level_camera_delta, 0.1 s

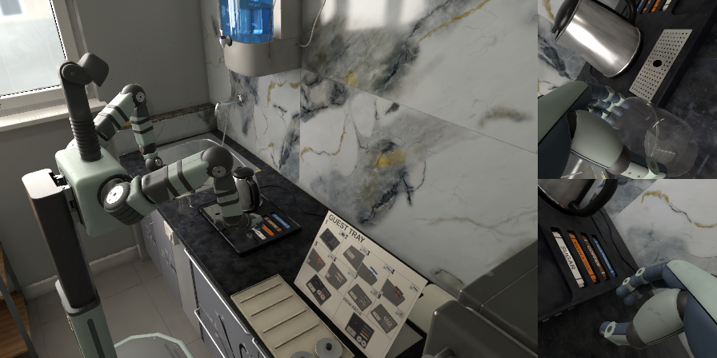R -79 977 1276, 14 97 20, 52 -25 82, 32, tips 13 17 105, 20 62 106, 5 61 105, -8 34 55. L -405 1002 1581, 0 100 1, -95 1 -31, 72, tips 13 4 105, 18 -80 105, 3 -81 105, -10 -78 102. Base. Camera 1928, -1 50 86, 100 3 0

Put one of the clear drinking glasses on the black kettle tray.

R500500500500500500501t500500500i500500500m500500500r500500501 L528485502501502500486t500482502i499513501m500507500r500504500 B500500500
